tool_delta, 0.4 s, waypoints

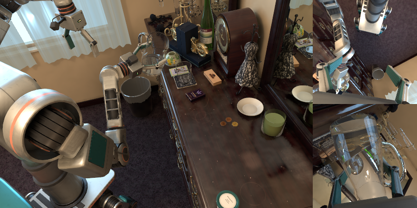R -97 657 1012, 77 7 64, -55 -44 71, 107. L -386 537 899, 0 100 0, -82 0 57, 144. Camera 1705, -10 70 71, 99 15 0

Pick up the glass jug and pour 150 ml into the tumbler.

R535527538487513537491 L501500500
